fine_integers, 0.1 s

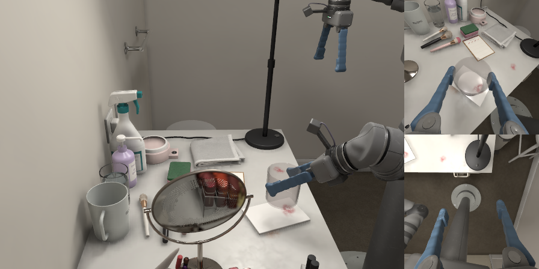R 340 0 303, 0 0 -100, 45 -89 0, 124. L 433 440 121, 69 -30 -66, -44 -90 -5, 83. Camera 431 1202 637, 24 -85 -47, -96 -27 0
34020,-12,30263,-30566,-7224,10,12400,43292,44014,12142,26620,-6514,12193,8304

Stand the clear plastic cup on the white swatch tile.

34021,-15,30264,-30565,-7225,9,12400,43743,43645,9501,26616,-6505,12190,6612
